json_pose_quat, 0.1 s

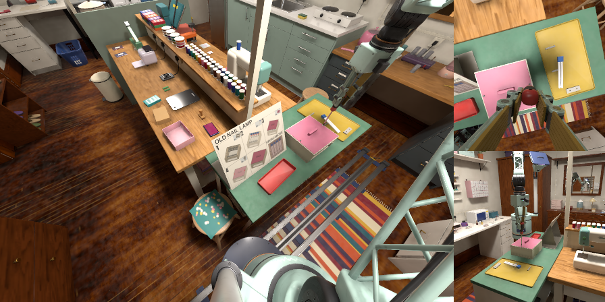R 866 63 1076, 0 0 -100, 67 -74 0, 31. Base. Camera 41 245 1565, 48 27 -84, 50 -87 0
{"arm": {"position": [0.866, 0.063, 1.076], "rotation": [0.002, -0.933, -0.360, 0.001], "gripper": 0.031}, "base": [0.000, 0.000, 0.000]}

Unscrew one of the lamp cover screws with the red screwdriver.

{"arm": {"position": [0.867, 0.062, 1.076], "rotation": [0.002, -0.983, -0.186, 0.000], "gripper": 0.000}}
